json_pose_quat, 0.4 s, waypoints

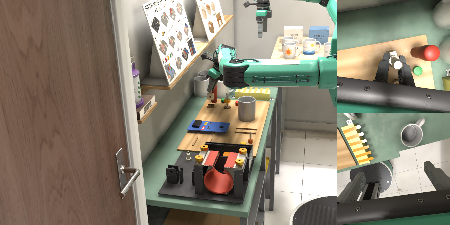R 517 -398 306, 0 0 -100, 0 -100 0, 110. L 692 -45 107, 40 -11 -91, -26 -97 0, 16. Base. Camera 69 1851 849, 38 -84 -39, -92 -38 -7
{"right": {"position": [0.517, -0.398, 0.306], "rotation": [0.001, -1.000, 0.000, 0.001], "gripper": 0.110}, "left": {"position": [0.692, -0.045, 0.107], "rotation": [0.028, 0.968, -0.128, 0.212], "gripper": 0.016}, "base": [0.000, 0.000, 0.000]}

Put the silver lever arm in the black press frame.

{"right": {"rotation": [0.000, -1.000, 0.000, 0.000]}, "left": {"position": [0.677, 0.087, 0.115], "rotation": [0.028, 0.968, -0.128, 0.213], "gripper": 0.001}}
